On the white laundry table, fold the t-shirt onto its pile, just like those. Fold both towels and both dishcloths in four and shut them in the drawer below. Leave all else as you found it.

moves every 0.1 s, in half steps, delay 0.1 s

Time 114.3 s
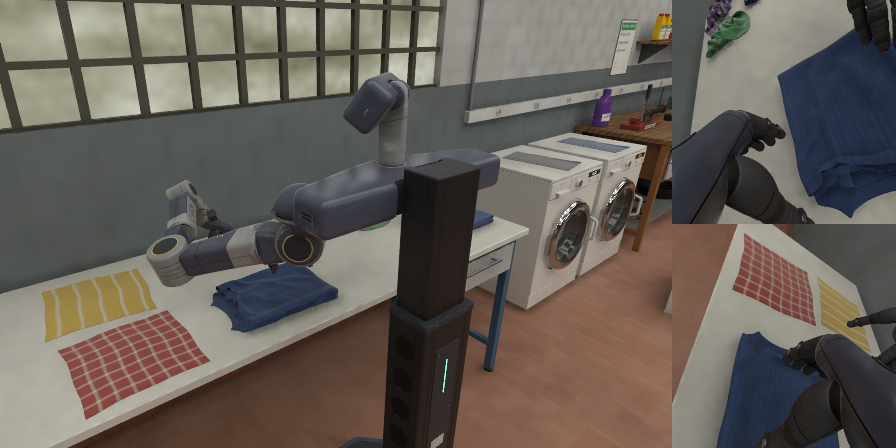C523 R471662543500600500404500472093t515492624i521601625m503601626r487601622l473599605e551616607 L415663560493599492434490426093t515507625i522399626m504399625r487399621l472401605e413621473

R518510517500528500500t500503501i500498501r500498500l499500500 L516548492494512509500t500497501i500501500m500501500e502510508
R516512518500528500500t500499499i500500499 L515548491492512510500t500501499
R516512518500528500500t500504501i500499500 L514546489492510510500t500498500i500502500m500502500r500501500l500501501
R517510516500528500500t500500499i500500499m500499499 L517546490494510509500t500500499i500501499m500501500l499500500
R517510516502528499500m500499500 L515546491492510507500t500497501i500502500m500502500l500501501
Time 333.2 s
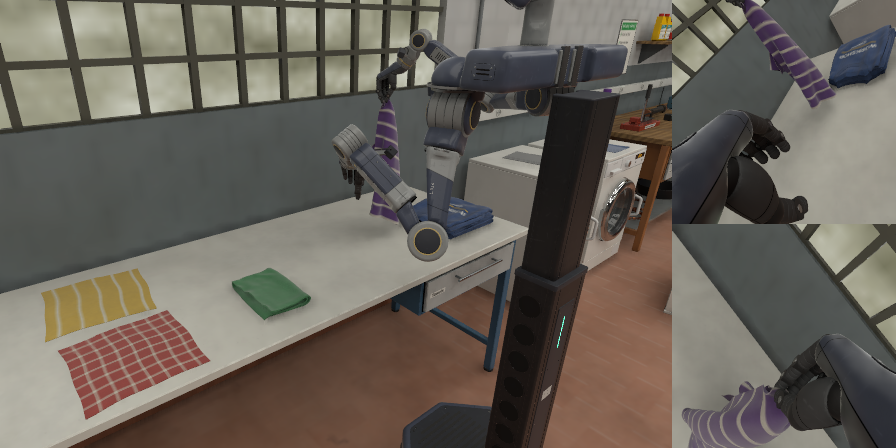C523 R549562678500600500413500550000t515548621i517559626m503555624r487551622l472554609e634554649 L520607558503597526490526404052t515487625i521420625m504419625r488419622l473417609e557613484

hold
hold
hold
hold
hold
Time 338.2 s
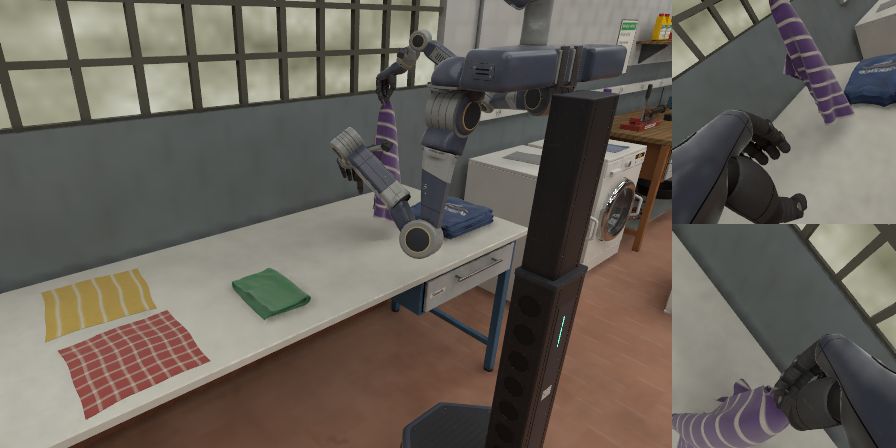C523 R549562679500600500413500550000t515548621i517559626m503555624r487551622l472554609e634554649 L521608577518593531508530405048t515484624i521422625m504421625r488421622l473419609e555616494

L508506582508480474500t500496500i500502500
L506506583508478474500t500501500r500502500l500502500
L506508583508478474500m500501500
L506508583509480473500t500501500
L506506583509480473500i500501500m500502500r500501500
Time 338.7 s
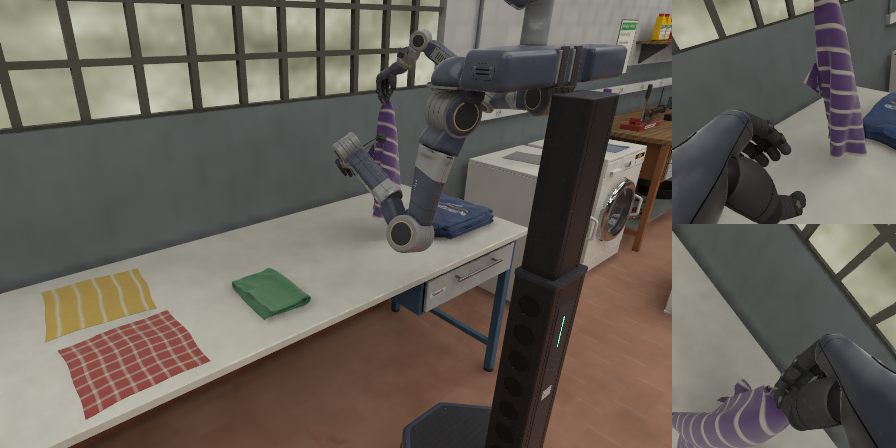C523 R549562678500600500413500550000t515548621i517559626m503555624r487551622l472554609e634554649 L523610600534585541533530411044t515482624i521424625m504423625r488423622l473421609e549615500

L506506583507478473500m500501500r500502500l500501500
L506508583507478473500t500495500i500503500m500501500
L506508583509478473500t500498500i500502500m500502500l500502500
L506506583509478473500t500495500i500503500r500501500
L508506582508480474500t500499500i500501500m500502500r500502500l500502500e472488543
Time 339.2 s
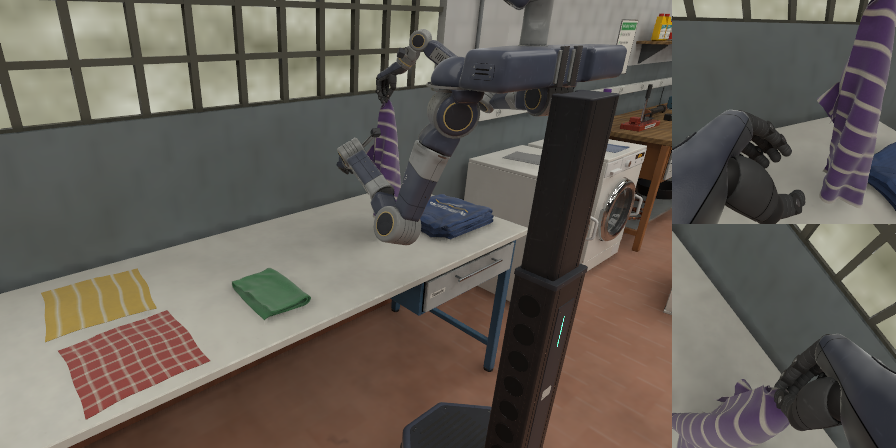C523 R549562678500600500413500550000t515548621i517559626m503555624r487551622l472554609e634554649 L525612624546571554556524421039t515480624i521426625m504425625r488425622l473423609e542614509

L508508582508480474500t500496500i500502500r500501500e474486546
L506508583508478474500t500501500i500501500r500502500l500502500
L506506583509478473500t500501500m500501500r500501500l500501500
L508506582508478471500t500501500m499500500r500502500l500501500
L508506582507478473500t500499500m500502500r500501500l500501500
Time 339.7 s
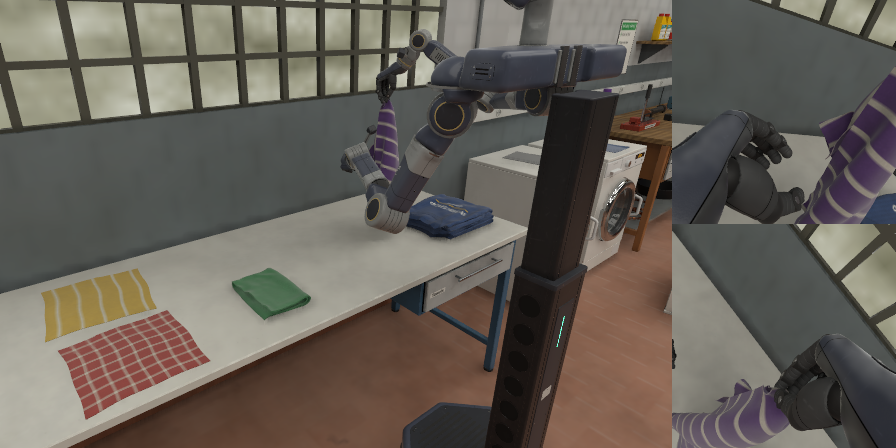C523 R549562678500600500413500550000t515548621i517559626m503555624r487551622l472554609e634554649 L528614648551554567574511434036t515478624i521429625m504427625r488427622l473425609e537611522

L506506576506480475500t500499500
L505502546505486485500
L501498513
hold
hold
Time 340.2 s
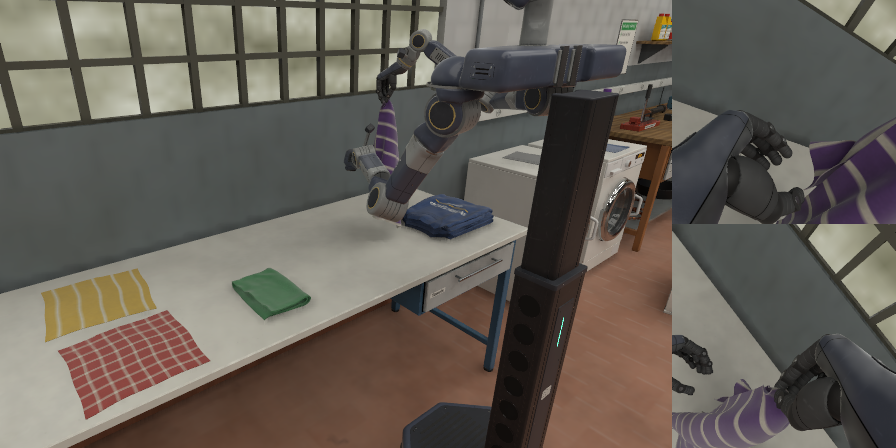C523 R549562679500600500413500550000t515548621i517559626m503555624r487551622l472554609e634554649 L529615665550543575583500445034t515478624i521429625m504429625r488428622l473426609e539609534

hold
hold
L499500498
hold
L498498497
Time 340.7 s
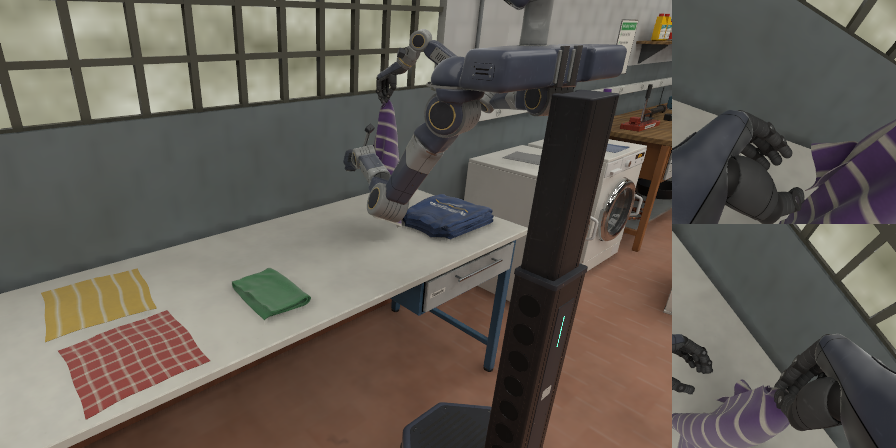C523 R549562678500600500413500550000t515548621i517559626m503555624r487551622l472554609e634554649 L529615664550543576584500445034t515478624i521429625m504429625r488428622l473426609e539609534

hold
hold
hold
hold
L507504508t500498500i500501500r500501500l500501500
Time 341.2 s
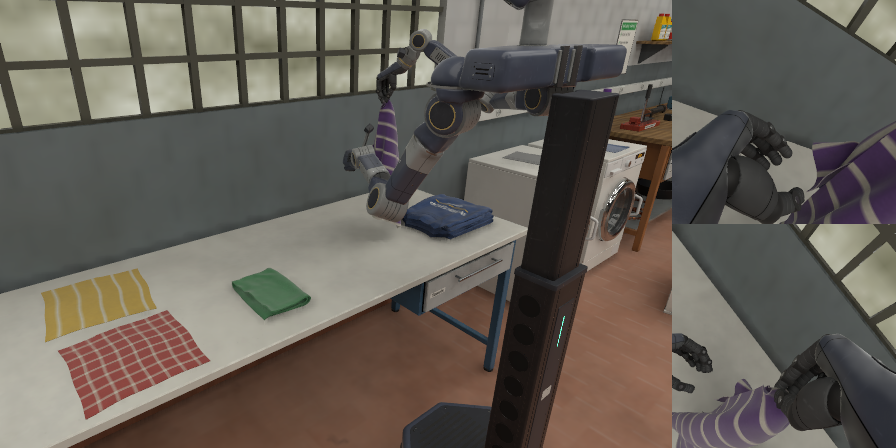C523 R549562678500600500413500550000t515548621i517559626m503555624r487551622l472554609e634554649 L528615664550543576584500445034t515478624i521429625m504429625r488428622l473426609e539609534

L512508516500498500500t500493499i500504500m500502500r500503500l500503500
L513508518500496500500t500497500i500502500m500501500
L513508518500496500500t500492498i500505499m500503499r500503500l500503500
L513508518500496500500t500499500i500501500m500501500
L513508518500496500500t500494499i500504499m500502500r500502500l500502500
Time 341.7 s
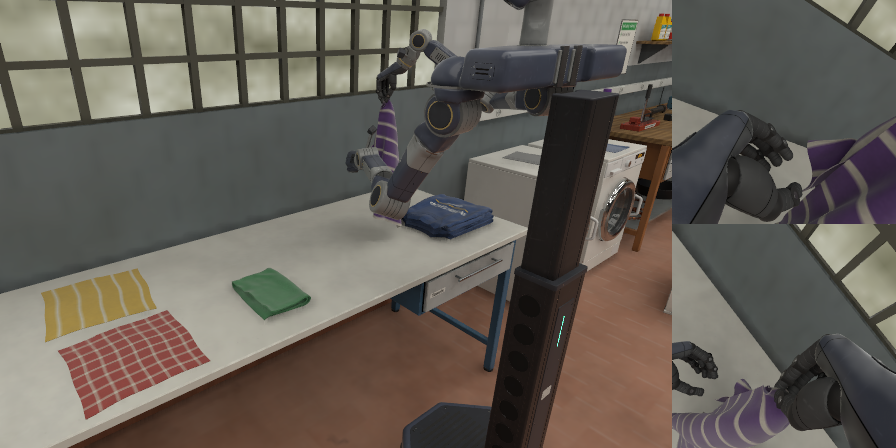C523 R549562679500600500413500550000t515548621i517559626m503555624r487551622l472554609e634554649 L531618669548543577585500447024t515471623i521433625m504431625r488432622l472430609e541608538

L512508516502496499500t500502500i500499500m500499500
L512508516502496499500t500495499i500503499m500502499r500502500l500502500
L513508518501496502500t500502501i500501501m500503500l500502500
L512508516501496502500t500497500i500501500m500501500
L507506508t501487496i500506498m500503499
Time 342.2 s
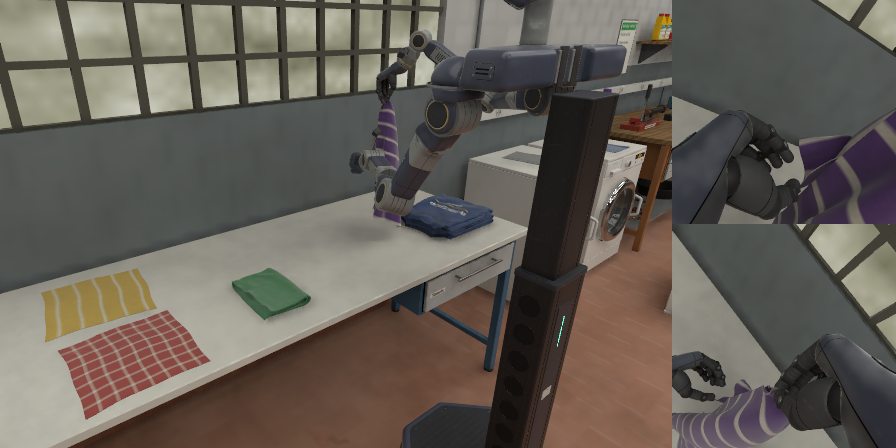C523 R549562678500600500413500550000t515548621i517559626m503555624r487551622l472554609e634554649 L534621675545542579587500450020t515469623i521435625m504434625r488434622l472432609e545608543

Rl500499500 L503500501t500499500i500501500m500500501
Lt500496499i500504500m500502500
Lt499507502i500496501m500499500r500504500l500503500
Lt500507502i500497501m500501500r500501500l501500500
Li500497501r500499500l500499500
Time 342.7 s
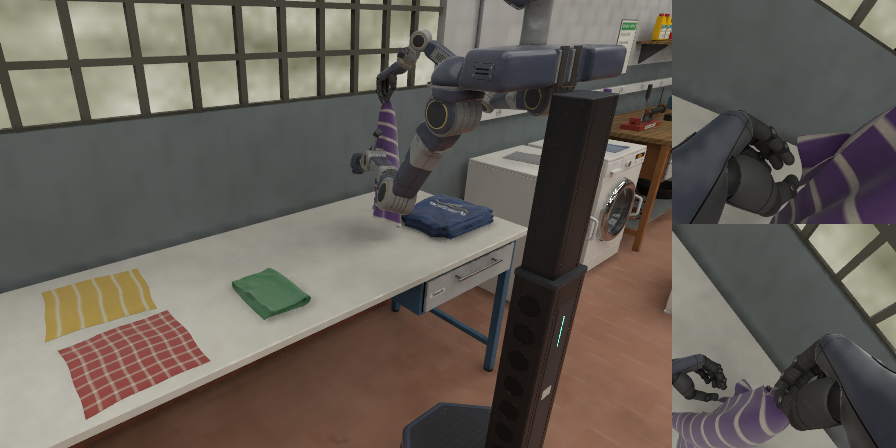C523 R549562678500600500413500550000t515548621i517559626m503555624r487551622l472553609e634554649 L535621676544542579587500451015t515465623i521437625m504435624r488436622l472434609e546608544

L502498496t500504501r500498500
hold
L502498496
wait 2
L504498502
L506498506
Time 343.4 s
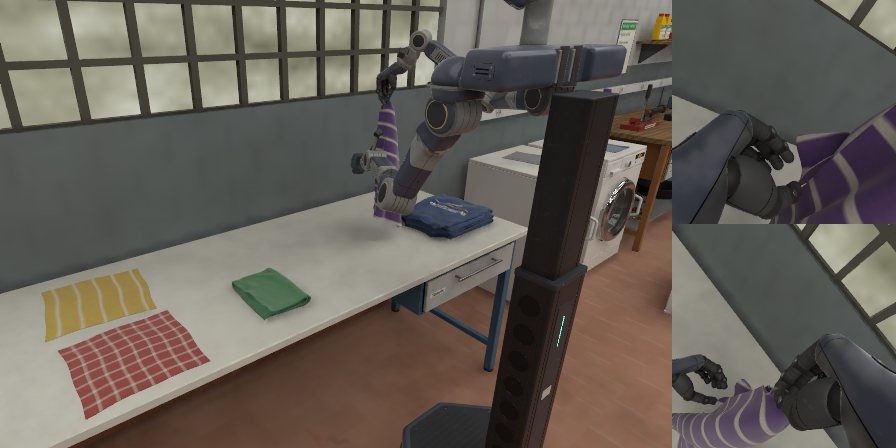C523 R549562678500600500413500550000t515548621i517559626m503555624r487551622l472553609e634554649 L535621675544542579587500451021t515471624i521435626m504435625r488435622l472432609e546608544

L507498508
L508498509
L506498510
L503498510
L503500510
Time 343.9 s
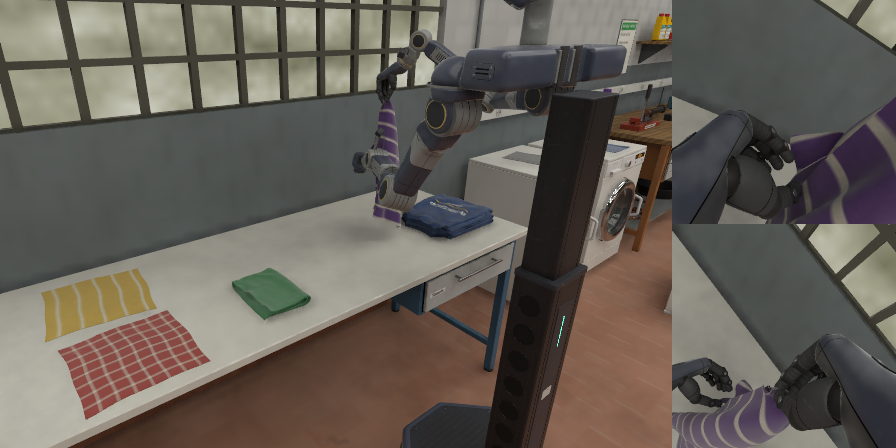C523 R549562679500600500413500550000t515548621i517559626m503555624r487551622l472553609e634554649 L536621679545542579587501451021t515471624i521435626m504435625r488435622l472432609e547607547

L503500510
hold
hold
hold
L503498498t500498500i500502500m500501500r500502500l500502500
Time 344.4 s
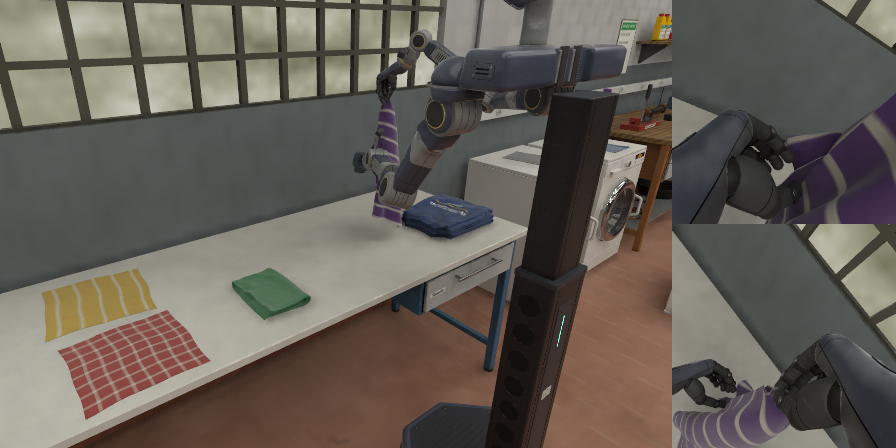C523 R549562679500600500413500550000t515548621i517559626m503555624r487551622l472553609e634554649 L537622681545542579587500451021t515471624i521435626m504435625r488435622l472432609e547605549

L505498501t500495499i500503499r500506500l500506500
L507498503t501485496i500508498m500503499l500506500
L507498503t500496500i500505500m500504500r500505500l500506500
L506498499r500503500
L505498497t499503502i500502501m500503501r500505500l500506500
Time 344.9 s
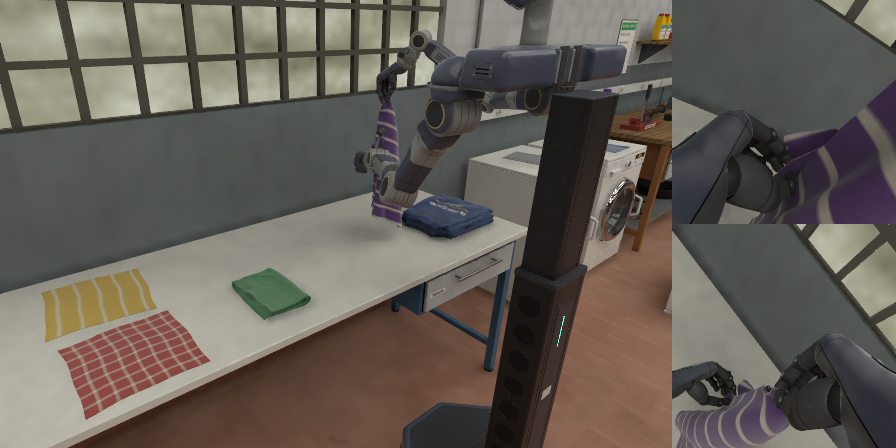C523 R549562679500600500413500550000t515548621i517559626m503555624r487551622l472553609e634554649 L538621682544542579587500451007t515462623i521442625m504439625r488441622l472440609e548605550

L506500494t500499501i500504500m500504500r500505500l501506500
Lt500497500i500505500m500505500r500505500l501506500
L502498496t500496500i500505500m500505500r500505500l500506500
Lt500495500i500505500m500505500r500505500l500505500
Li500506499m500505500r500505500
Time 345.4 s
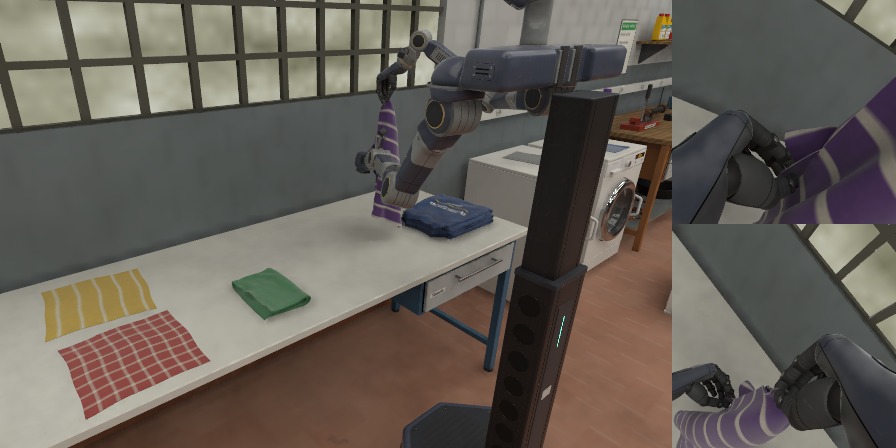C523 R549562678500600500413500550000t515548621i517559626m503555624r487551622l472553609e634554649 L539622682544542579587500451001t515462624i521447626m504445625r488449622l472449610e549605550

Lt500494500i500507498m500505500
Lt500495499i500506498m500506499
Lt501490497i499506498m500503498
Lt502476491i498513495m500506496
Lt504465483i497519491m501508495
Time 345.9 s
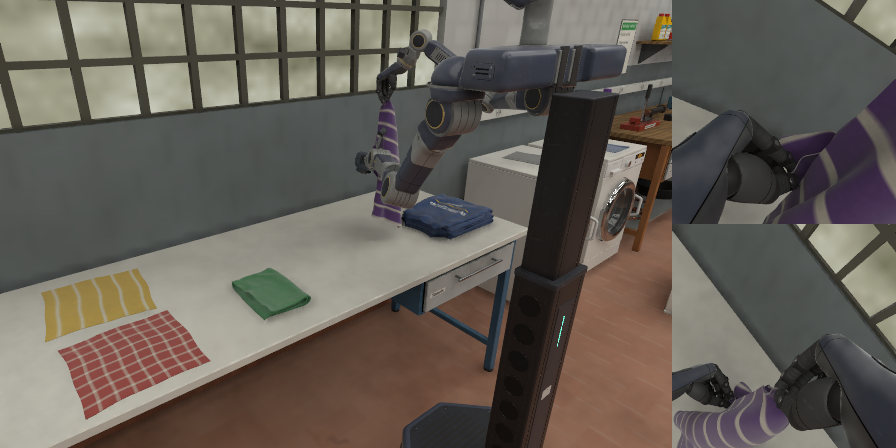C523 R549562679500600500413500550000t515548621i517559626m503555624r487551622l472553609e634554649 L539622682544542579587500451000t515462626i521448626m504450625r488453622l472451609e549605550

Lt505461479i498522489m501509495
Lt505462480
hold
hold
Rt505524487 Li498522490
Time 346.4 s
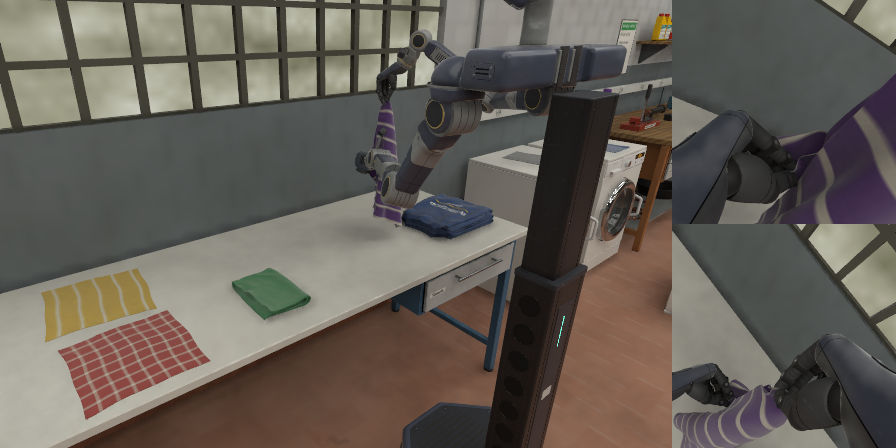C523 R549562679500600500413500550000t515548621i517559626m503555624r487551622l472553609e634554649 L539622682544542579587500451000t514460625i521448626m504451624r488453622l472451609e549605550

hold
Ri502479491
Rm501493497
hold
hold
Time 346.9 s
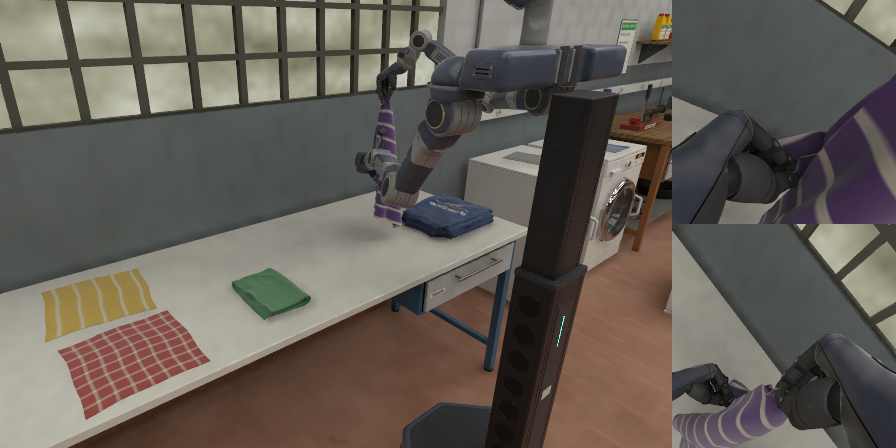C523 R549562679500600500413500550000t514548621i516559626m503555624r487551622l472553609e634554649 L539622682544542579587500451000t514460625i521449626m504451624r488453622l472451609e549605550

hold
hold
hold
hold
hold
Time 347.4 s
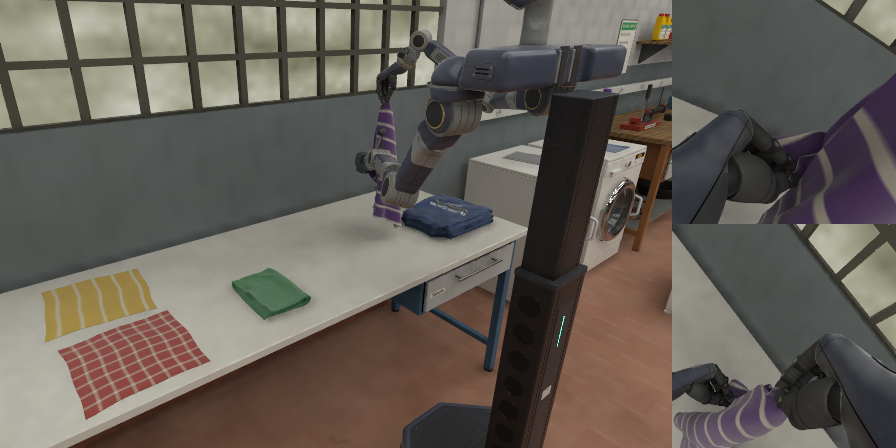C523 R549562679500600500413500550000t514548621i517559626m503555624r487551622l472553609e634554649 L539622682544542579587500451000t514460625i521449626m504451624r488453622l472451609e549605550

hold
hold
hold
hold
L500498496498500501500
R503500493 L492496486495500503500
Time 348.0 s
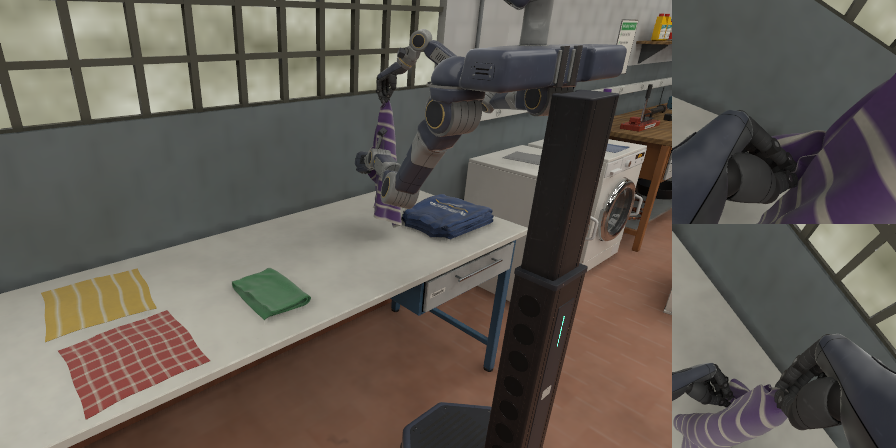C523 R549562679500600500413500550000t514548621i517559626m503555624r487551622l472553609e634554649 L539622682544542579587500451000t514460625i521449626m504451624r488453622l472451609e549605550

R504502491501498502500 L483492475492502507500e473498486
R504502491 L477490467490504511500
R503502489 L473486463488504512500
R504504488500498500500 L472484461488506512500
R506506487501496502500 L472482458487506513500
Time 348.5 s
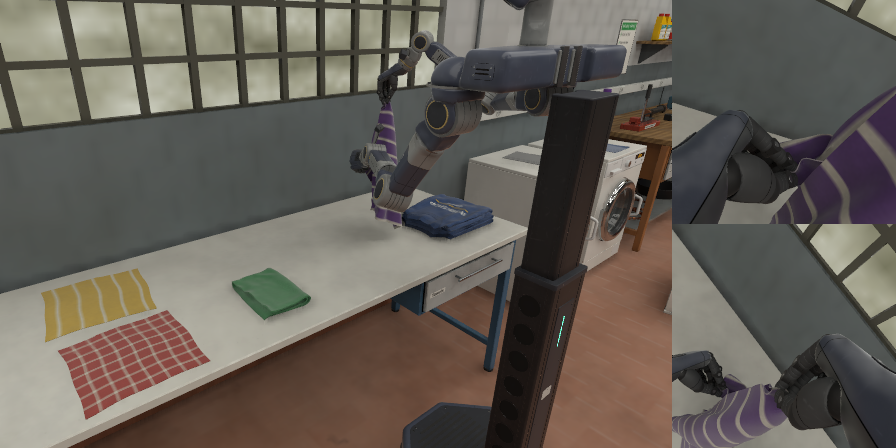C523 R550563677499600501413499549000t514548621i517559626m503555624r487551622l472553609e635555649 L533620674542553574586503449000t514460625i521449626m504451624r488453622l472451609e544606546

R506506487 L471478457485506514500
R507506489501498502500 L470476455483506515500
R507506489501496502500 L469474453483506518500
R506506487 L469472453483506518500
R505506485501496502500 L469470453483508518500
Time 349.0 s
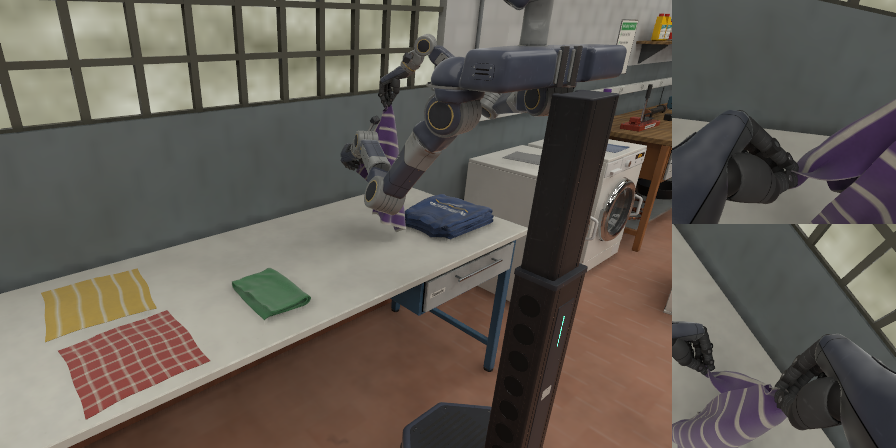C523 R551565675498600501411497546000t514548621i517559626m503555624r487551622l472553609e638559649 L524614662537569562582508443000t514460625i521449626m504451624r488453622l472451609e537606540

R508508486 L468466452483508518500e464482491
R508508486501496502500 L471462452480508517500
R508506486 L474460453480506517500
R506506487499498503500 L480458456481506519500
R508508486499496503500 L481454458481508519500
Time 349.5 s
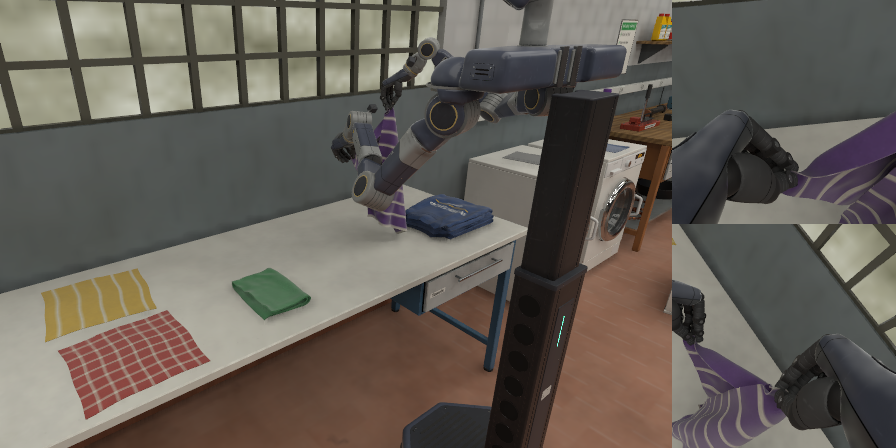C523 R552567671496600502410496543000t514548621i517559626m503555624r487551622l472553609e640562649 L515605649527584547577510437000t514460625i521449626m504451624r488453622l472451609e529602537

R509508488501496502500 L482450459481508519500
R509506488501496502500 L486450462481506519500
R506506487501496502500 L493450465482506516500
R506506487 L495448468482506516500
R507506489501498502500 L496448470482506516500e469454514
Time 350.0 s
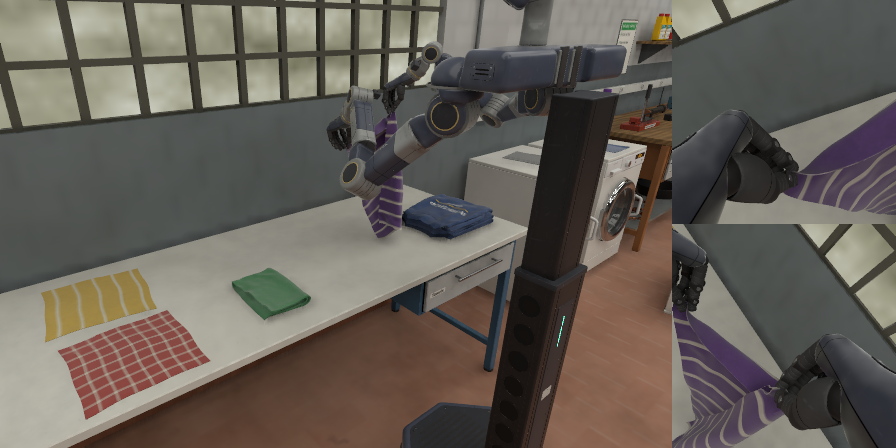C523 R554570668494600502409494540000t514548621i517559626m503555624r487551622l472553609e643566649 L511592638514594529571511430000t514460625i521449626m504451624r488453622l472451609e521594539

R507506489501496502500 L499450472483506515500e472454515
R507506489 L503452477485506514500e475456517
R507506489501498502500 L505456481485506514500
R505506490501498502500 L506458482487506513500
R505504490 L508462486488504512500
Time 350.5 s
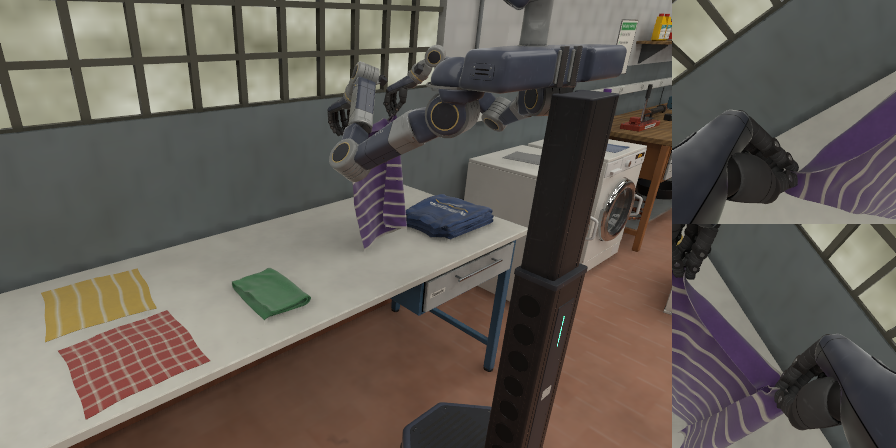C523 R555572666493600503408492538000t514548621i517559626m503555624r487551622l472553609e645569648 L510580631502599514565510425000t514460625i521449626m504451624r488453622l472451609e514582544

R505502492501498502500 L509466488488504512500
R505502492 L507470489489504509500
R503500493500498500500 L505482492
R502500496
hold
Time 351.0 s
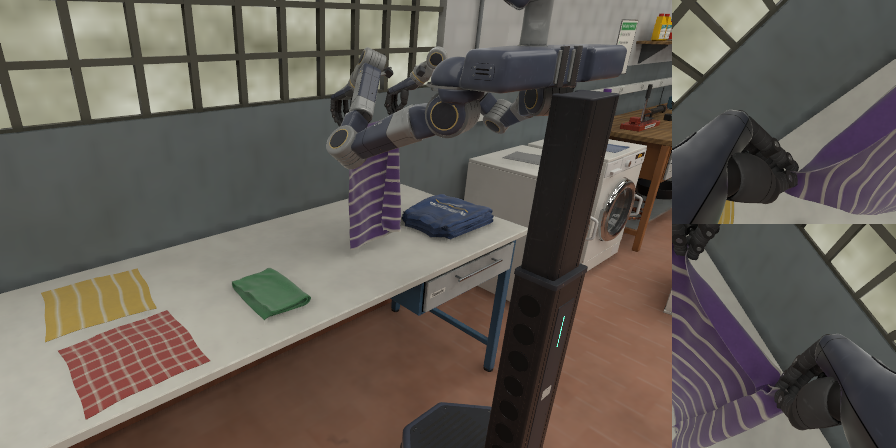C523 R556573665492600503407491536000t514548621i517559626m503555624r487551622l472553609e646571647 L512573629495600507562508422000t514459625i521449626m504451624r488453622l472451609e512574548

hold
hold
hold
R501498495
hold
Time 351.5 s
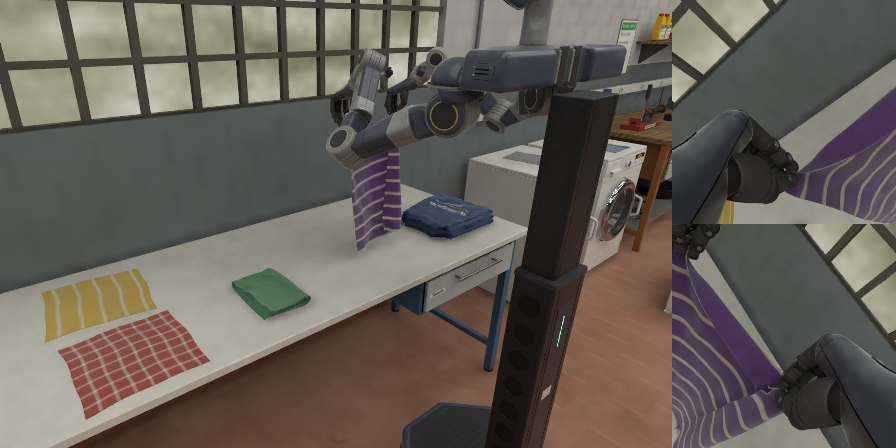C523 R556573665492600503407491536000t514548621i517559626m503555624r487551622l472553609e646571647 L511573629495600507562508422000t514459625i521449626m504451624r488453622l472451609e512574548

hold
R501498497
hold
hold
hold
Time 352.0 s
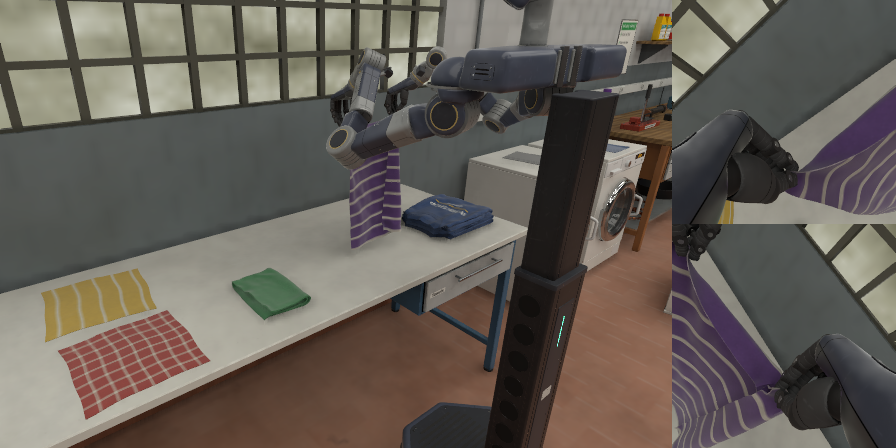C523 R556573664492600503407491536000t514548621i517559626m503555624r487551622l472553609e646571647 L511573629495600507562508422000t514459625i521449626m504451624r488453622l472451609e512574548

hold
hold
hold
hold
hold
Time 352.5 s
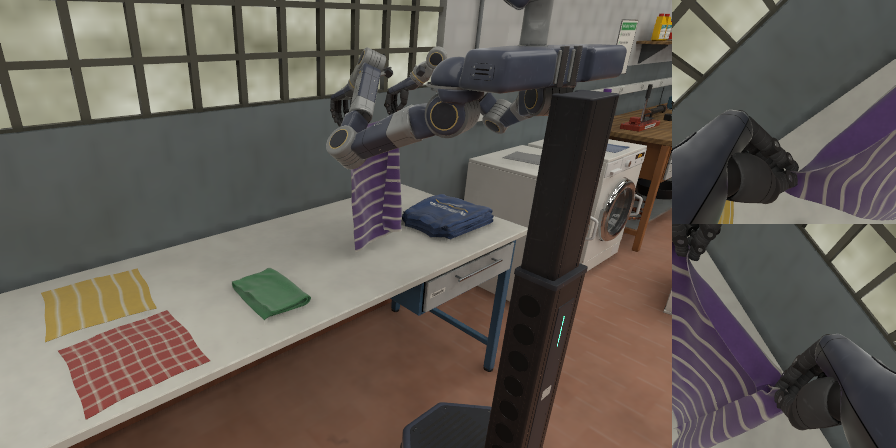C523 R556573664492600503407491536000t514548621i517559626m503555624r487551622l472553609e646571647 L511573629495600507562508422000t514459625i521449626m504451624r488453622l472451609e512574548

hold
hold
hold
hold
hold
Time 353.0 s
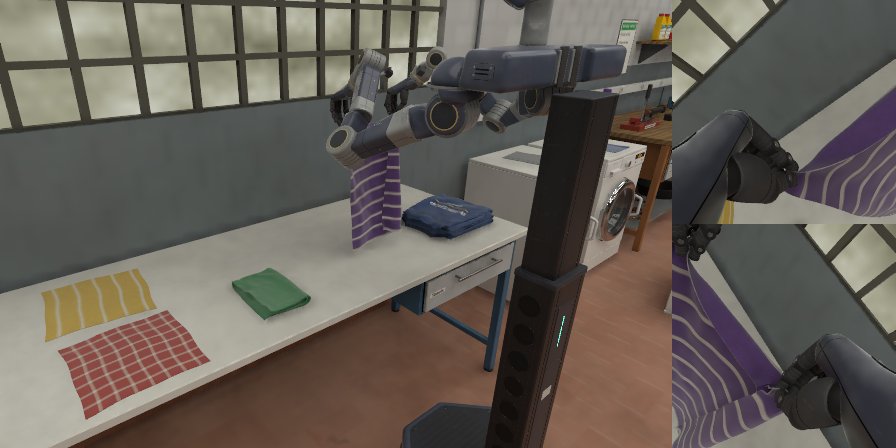C523 R556573664492600503407491536000t514548621i517559626m503555624r487551622l472553609e646571647 L511573629495600507562508422000t514459625i521449626m504451624r488453622l472451609e512574548

hold
hold
hold
hold
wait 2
R507498489500488500500 L507498489501500502500
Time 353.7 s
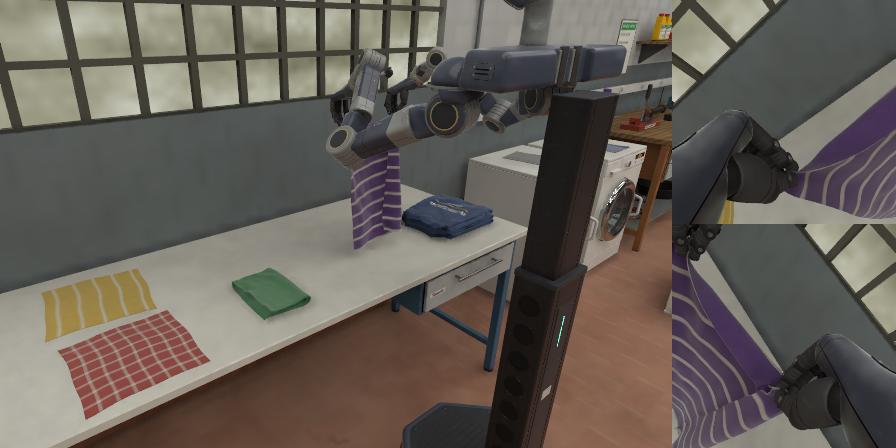C523 R556573664492600503407491536000t514548621i517559626m503555624r487551622l472553609e646571647 L511573629495600507562508422000t514459625i521449626m504451624r488453622l472451609e512574548

R514498480502474499500 L513498478
R516498476503470498500 L515498475501500502500
R516498476503470498500e510498501 L515500475501500502500
R514498477502470499500e510498501 L514500477501500502500
R515498479502470499500 L514498477
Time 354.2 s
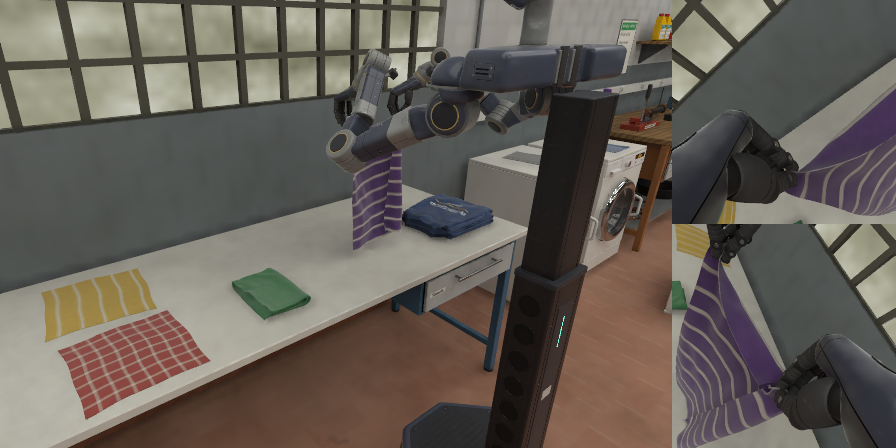C523 R559573660493600504401492513000t514548621i517559626m503555624r487551622l472553609e648572647 L514573624493599508562510422000t514459625i521449626m504451624r488453622l472451609e512576545

R515500479503470498500 L513498476501500502500
R514500477503470498500 L513500476
R514498477502470499500 L514500477
R516498476501470497500 L514498477503500501500
R514498477502470496500 L514498477
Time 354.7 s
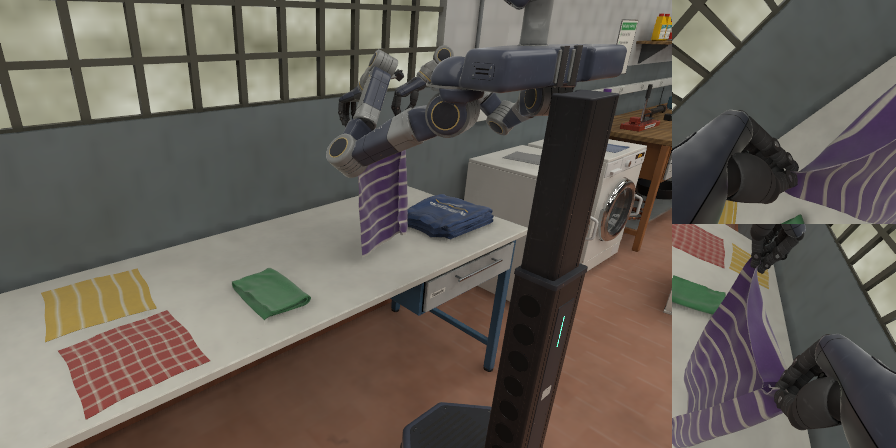C523 R563573654493600504401494484000t514548621i517559626m503555624r487551622l472553609e650572647 L518573618492599509562512423000t514459625i521449626m504451624r488453622l472451609e512579543

R514498477503470498500 L515500475
R514498477503470498500 L513500476
R514498477502470499500 L514498477501500502500e495500491
R514498477502470499500 L514498477
R517500478503470498500 L514498477501500502500
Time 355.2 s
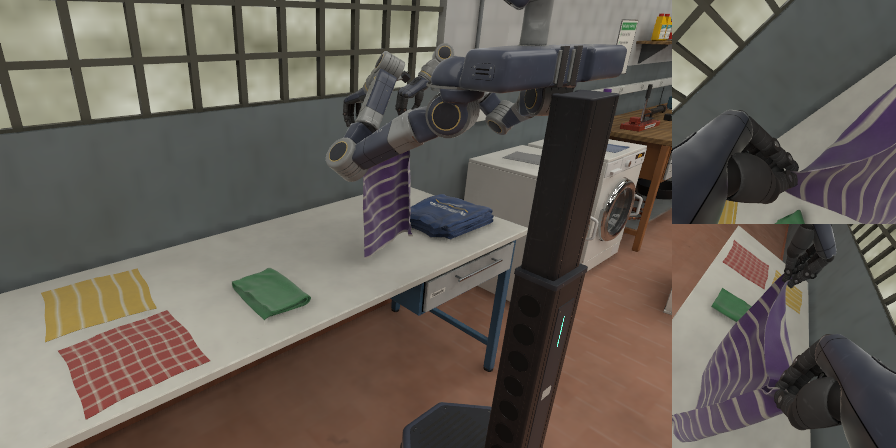C523 R567573649493600505410496456000t514548621i517559626m503555624r487551622l472553609e649572647 L521573612491599511562514423000t514459625i521449626m504451624r488453622l472451609e512581541

R517500478502470496500e498490504 L514498477
R514498477502470496500 L515500475501500502500
R514498477503470498500 L516500476e495500489
R514498477502470499500e500486504 L514500477e492496486
R514498477502470499500e508476509 L513498476501500502500e492494486
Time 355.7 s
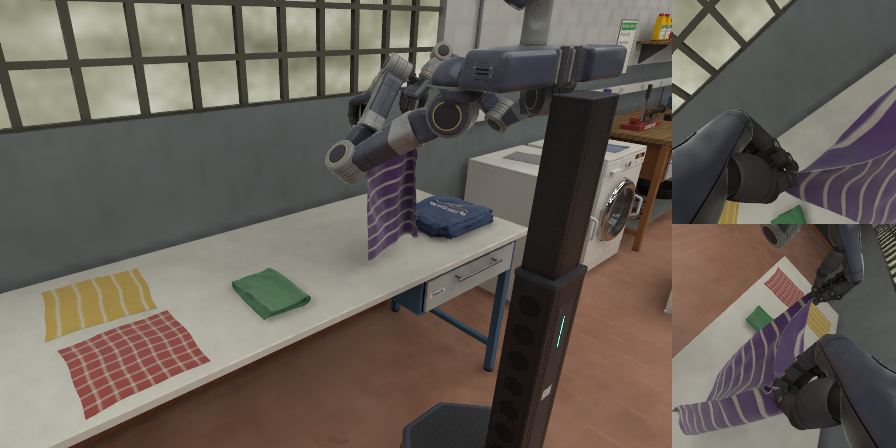C523 R571573643494600506427500432000t514548621i517559626m503555624r487551622l472553609e648570648 L525573606490599512562516423000t514459625i521449626m504451624r488453622l472451609e511582538

R514500477503470498500e509472511 L514498477e489494486
R516500476502470496500e508470509 L514498477503502501500e491494485
R515498479501474497500e507472508 L513498478e492494486
R509498488502484499500e505484504 L510500485500500500500
hold
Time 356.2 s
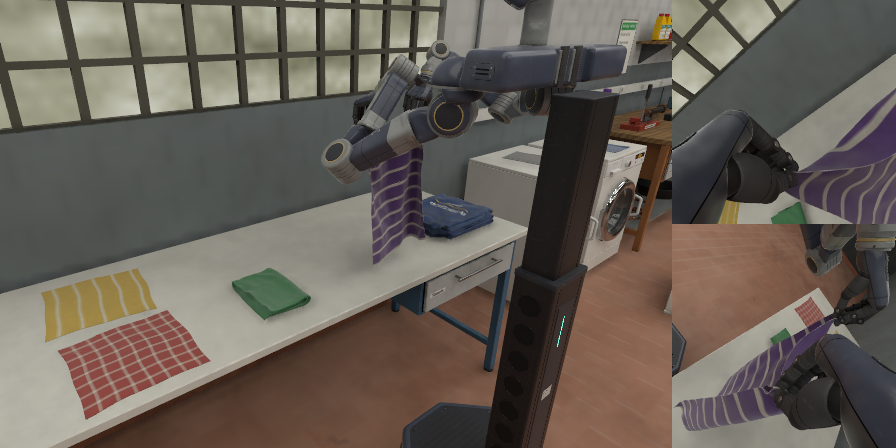C523 R574573638494600507447502415000t515548621i517559626m503555624r487551622l472553609e650563650 L528573601489598514561518423000t514459625i521449626m504451624r488453622l472451609e509580534

hold
hold
hold
R502498496
hold
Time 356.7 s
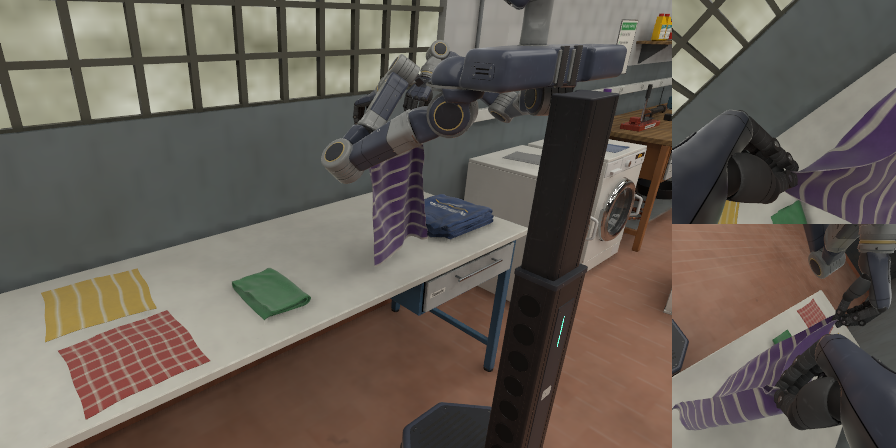C523 R574573638494600507448503415000t515548621i517559626m503555624r487551622l472553609e651562650 L528573601489598513562517423000t514459625i521449626m504451624r488453622l472451609e509580534

hold
hold
hold
hold
hold
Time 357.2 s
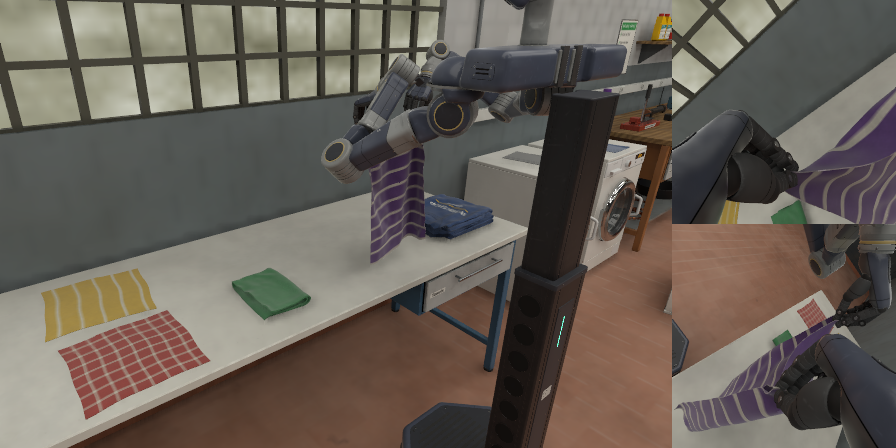C523 R574573638494600507448503415000t515548621i517559626m503555624r487551622l472553609e651562650 L528573601489598513562517423000t514459625i521449626m504451624r488453622l472451609e509580534

hold
hold
hold
hold
hold
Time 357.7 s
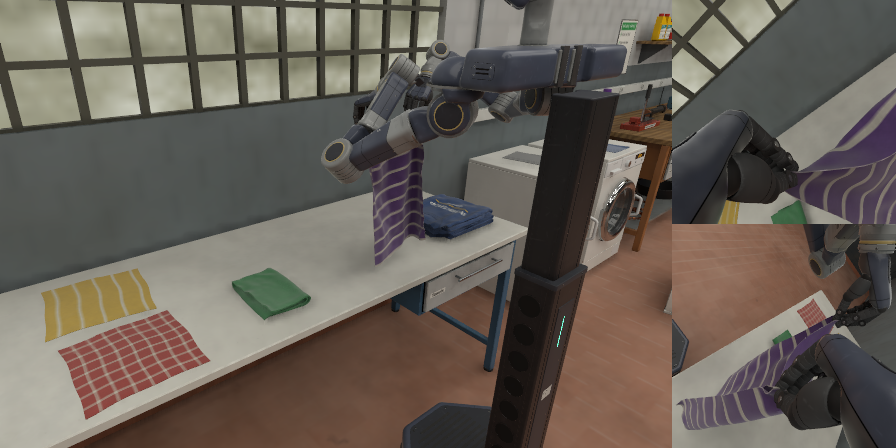C523 R574573638494600507448503415000t515548621i517559626m503555624r487551622l472553609e651562650 L528573601489598513562517423000t514459625i521449626m504451624r488453622l472451609e509580534

hold
hold
hold
hold
hold
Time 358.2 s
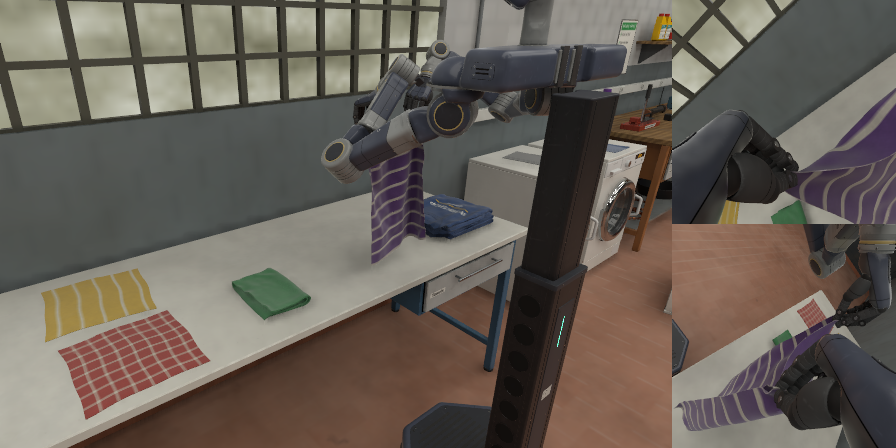C523 R574573638494600507448503415000t515548621i517559626m503555624r487551622l472553609e651562650 L528573601489598513562517423000t514459625i521449626m504451624r488453622l472451609e509580534

hold
hold
hold
hold
hold
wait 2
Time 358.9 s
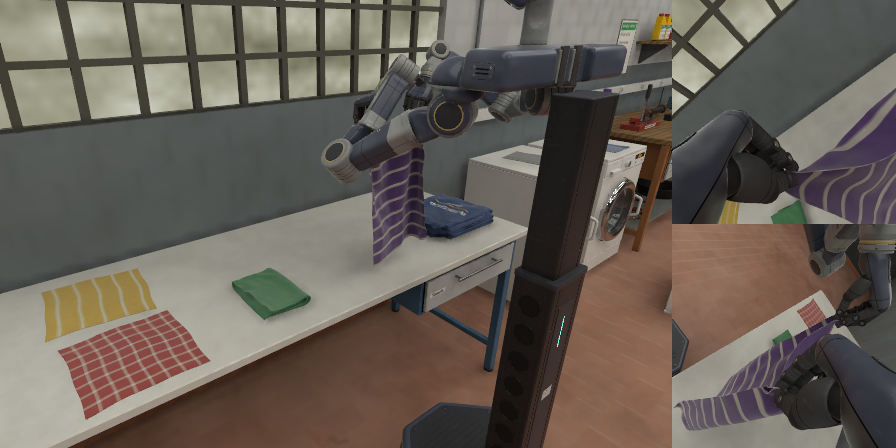C523 R574573638494600507448503415000t515548621i517559626m503555624r487551622l472553609e651562650 L528573601489598513562517423000t514459625i521449626m504451624r488453622l472451609e509580534

hold
hold
R508504490502492499500e503498501 L505496490504500502500e495496491
R515508482503486501500e508496502 L512496481506500506500e491494485
R519510477503484501500e513496502 L514498477507500508500e491494482
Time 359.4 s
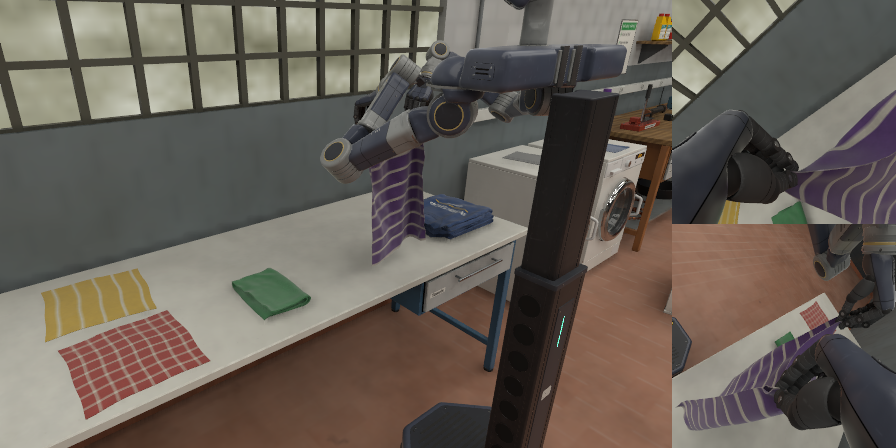C523 R575573637494600507451504413000t515548621i517559626m503555624r487551622l472553609e651562650 L529573600488598515561520423000t514459625i521449626m504451624r488453622l472451609e508580534

R519510477503482501500e511494503 L513498476508500505500e492494479
R517510478503484501500e508492502 L513496478508500505500e490494480
R517510478502484499500e508492502 L513498478506500506500e490492483
R515510479502484499500e508492502 L513498478506500506500e490490483
R515510479503484501500e508492502 L511498479508500505500e494490483
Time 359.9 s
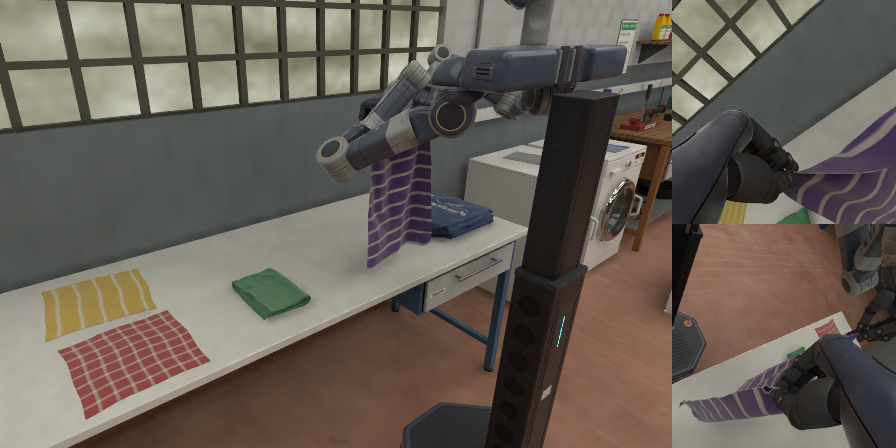C523 R580577631493599509465506406000t515548621i517559626m503555624r487551622l472553609e655561651 L532572594482596522560528425000t514459625i521449626m504451624r488453622l472451609e506578529

R517510478504484500500e508492502 L511496479508500505500e491490482
R517510478503482501500e508492502 L513498478506502506500e491488482
R518510480502482499500e508490502 L514498477506500506500e491486485
R516508481502484499500e505492501 L514498480506500506500e492486486
R511504487e503496501 L507498489e495494491
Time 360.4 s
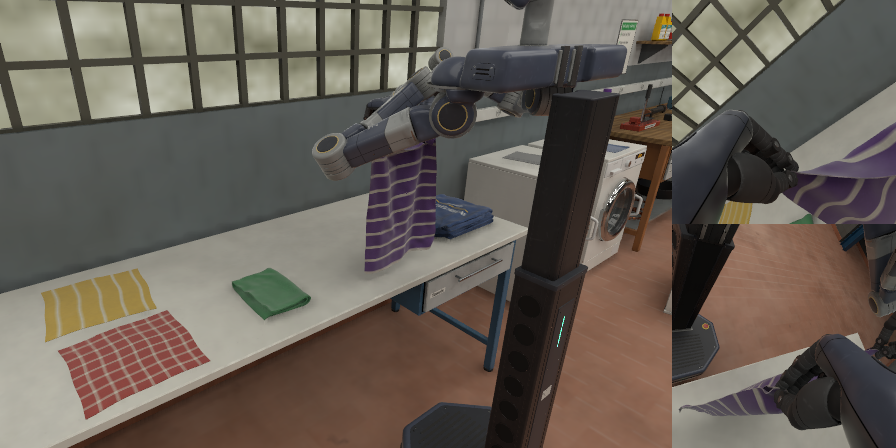C523 R584580626491599510481509402000t515548621i517559626m503555624r487551622l472553609e658558651 L535572589477593528558536427000t514459625i521449626m504451624r488453622l472451609e503574524

Le498500497
R502500499 L501498497500500500500
hold
hold
hold
